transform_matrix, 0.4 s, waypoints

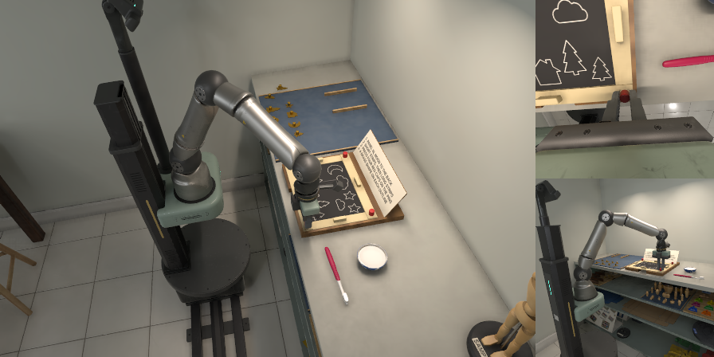R 401 -378 51, 0 1 -100, 0 -100 -1, 16. Base. Camera 232 -1123 1010, 6 70 -71, 98 -16 -8
matrix: 1.000 -0.002 -0.002 0.401 -0.002 -1.000 0.005 -0.378 -0.002 -0.005 -1.000 0.051; gripper: 0.016
base: 0.000 0.000 0.000

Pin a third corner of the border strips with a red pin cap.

matrix: 1.000 -0.002 -0.001 0.401 -0.002 -1.000 0.003 -0.379 -0.001 -0.003 -1.000 0.031; gripper: 0.000
